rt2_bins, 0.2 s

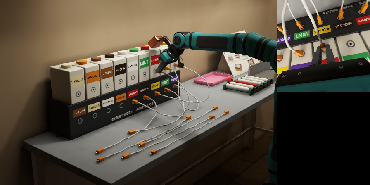R 744 -191 213, 64 -12 -76, 18 98 0, 14. Camera -175 1550 700, 49 -82 -30, -86 -51 -2

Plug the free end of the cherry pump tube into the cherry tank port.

0 135 126 128 128 128 128 237
